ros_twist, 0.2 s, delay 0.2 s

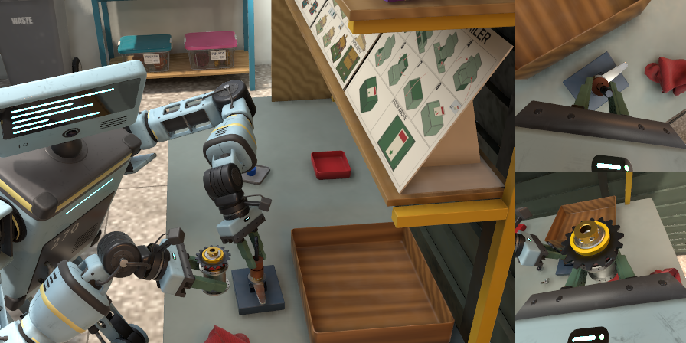R 601 -116 227, 62 61 -50, 70 -72 -1, 44. L 574 95 106, 44 -7 -90, -16 -99 0, 28. Base. Camera 1126 -899 1062, -41 74 -53, 88 47 -1

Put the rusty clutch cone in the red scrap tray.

right_twist: {linear: {x: 0.000, y: 0.000, z: 0.000}, angular: {x: 0.00, y: 0.00, z: 0.00}}
right_gripper: {position: 0.036}
left_twist: {linear: {x: -0.002, y: -0.002, z: 0.127}, angular: {x: 0.00, y: 0.00, z: 0.00}}
left_gripper: {position: 0.020}
cmd_vel: {linear: {x: 0.000, y: 0.000}, angular: {z: 0.00}}
